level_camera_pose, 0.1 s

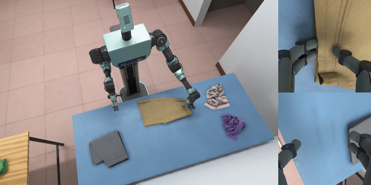R -257 1329 459, 9 91 -41, 16 -42 -89, 85, tips 0 -52 146, 12 51 147, -12 50 147. L 422 1483 504, -7 100 -3, -95 -8 -32, 26, tips 0 22 145, 12 -20 147, -12 -21 147. Base. Camera 2301, -3 91 40, 100 4 0
R436832365509591459516458411085t500500500i500500500m500500500 L605871376493600497405492468026t500500500i500500500m500500500 B500500500

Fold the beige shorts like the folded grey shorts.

Ri500499500 L605872376493600498405493468018t500496500i500505500m500505500
